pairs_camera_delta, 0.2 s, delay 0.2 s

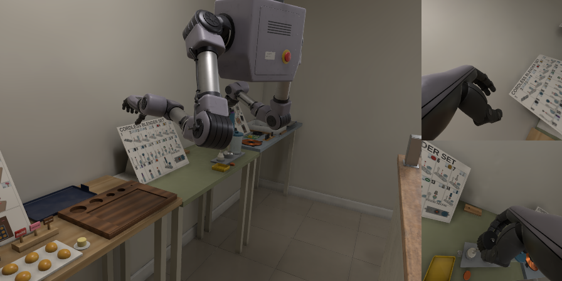R 70 -113 1788, -6 96 26, -61 -24 75, 39, tips 15 18 124, 23 72 125, 5 73 125, -12 43 55, -28 40 51. L -303 -98 1272, -46 56 69, 27 83 -49, 40, tips 15 -19 124, 23 -74 125, 5 -75 125, -13 -75 122, -34 -75 109. Base. Camera 1393, 6 -97 -26

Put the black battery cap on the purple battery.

R: position x=+1 y=-12 z=-4 rotation rx=+0.2 ry=-3.9 rz=-1.0 grip=-15 thumb thumb_x=+3 thumb_y=+30 thumb_z=-9 index index_x=-1 index_y=-15 index_z=-4 middle middle_x=+0 middle_y=-17 middle_z=-6 ring ring_x=+0 ring_y=+0 ring_z=+0 little little_x=+0 little_y=-1 little_z=+1 | L: position x=+0 y=+0 z=+0 grip=-1 thumb thumb_x=+0 thumb_y=+0 thumb_z=+0 index index_x=+0 index_y=+0 index_z=+0 middle middle_x=+0 middle_y=+1 middle_z=+0 ring ring_x=+0 ring_y=+0 ring_z=+0 little little_x=+0 little_y=+0 little_z=+0
